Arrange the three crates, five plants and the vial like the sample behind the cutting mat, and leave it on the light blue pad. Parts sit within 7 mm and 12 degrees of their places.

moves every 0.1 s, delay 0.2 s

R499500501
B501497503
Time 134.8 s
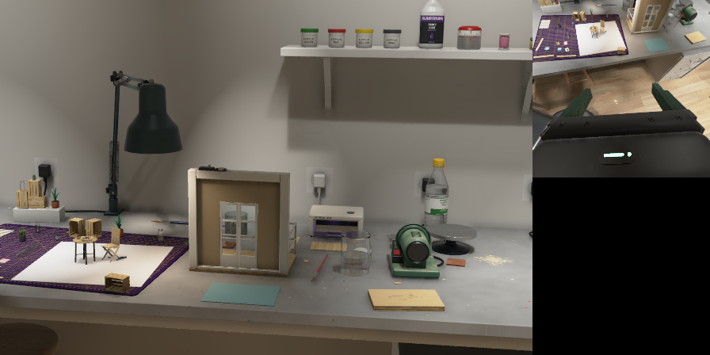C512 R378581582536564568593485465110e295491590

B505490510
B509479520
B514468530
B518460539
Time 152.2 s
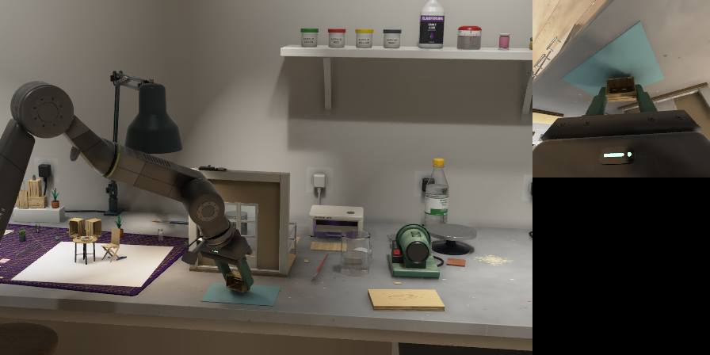C512 R492652670531587539422500563050e399550624

hold
R501500499
R502501498
R503501496
R504501495
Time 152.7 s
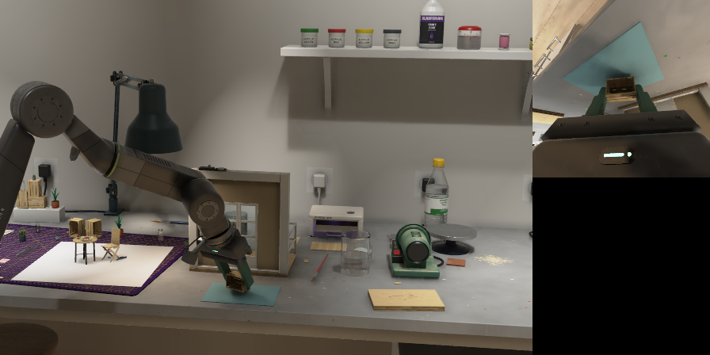C512 R492652670531587539422500563050e399550624

R503502496
R502503498
R501502499
R500501499
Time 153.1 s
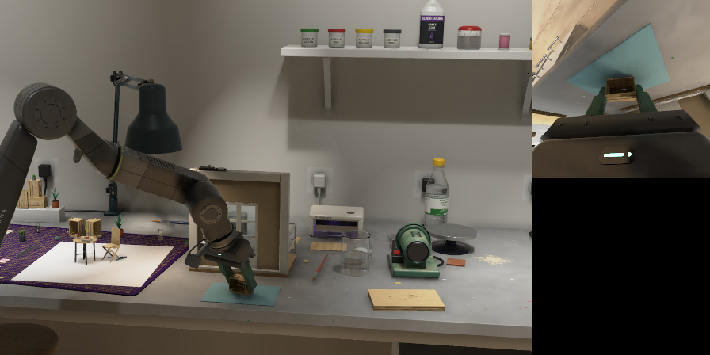C512 R494653668531587539422500563050e401551624

hold
R499500500500500500510
R499500500500500500509
hold
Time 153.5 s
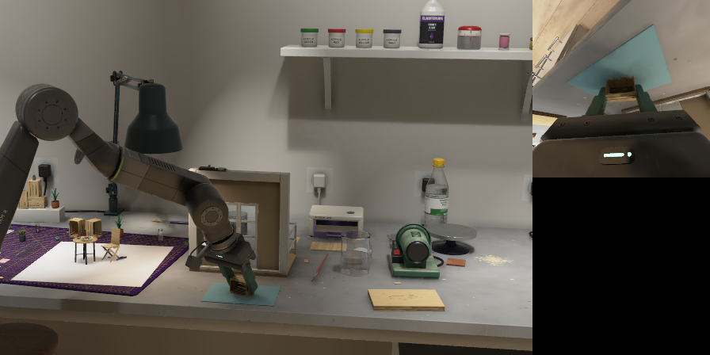C512 R494654668531587539422500563050e401551624

hold
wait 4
R498496498
R496491497
R494485494
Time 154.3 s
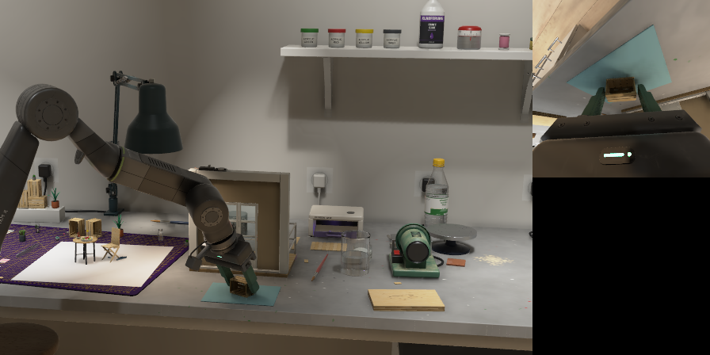C512 R494654668531587539422500563059e401551624

R491480492
R485478492500499500500
R478478496500497500500
R468482504501494500500
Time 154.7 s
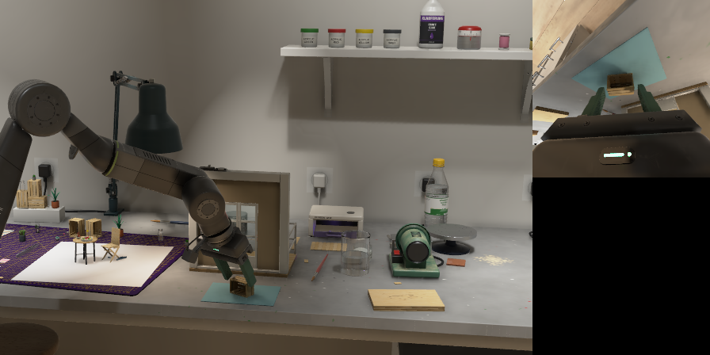C512 R492648666531587539422500563059e397548622

R459487510501492500500
R453491514500490499500
R450493518500489499500
R449494520501489500500
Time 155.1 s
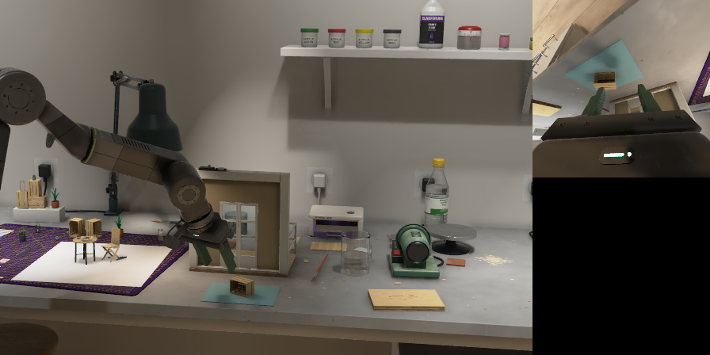C512 R479641667528586542417500556059e386542618

R449494520501489501496
R450493521500489500500
R450493523500489500493
R451494525501488500500
